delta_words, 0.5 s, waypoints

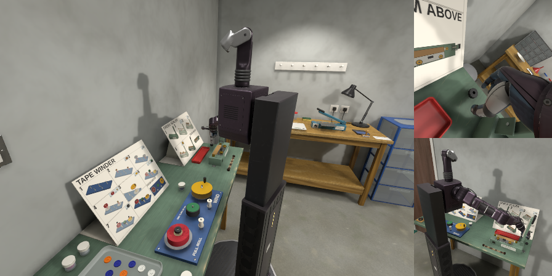R 43 623 1483, 0 100 -1, 6 1 100, 27, tips 12 12 104, 13 66 105, 5 36 62, -9 34 55, -18 33 50. Base. Camera 686, 0 38 93, 100 -1 0

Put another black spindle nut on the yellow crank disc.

R right 5 away 24 cw 4 close 1t500500500m500500499r500500500l500500500 B500500500
